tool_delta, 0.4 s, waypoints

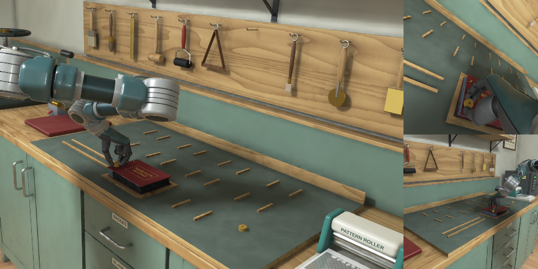R -247 542 1317, 1 100 3, 83 -2 55, 13, tips 15 34 123, 24 61 125, 5 63 126, -10 43 56, -22 42 51. Base. Camera 612, 2 31 95, 100 -6 0

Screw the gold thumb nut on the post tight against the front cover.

R502500499499497589487t502511497i498494498m500491497r500499500l501499501 B500500500
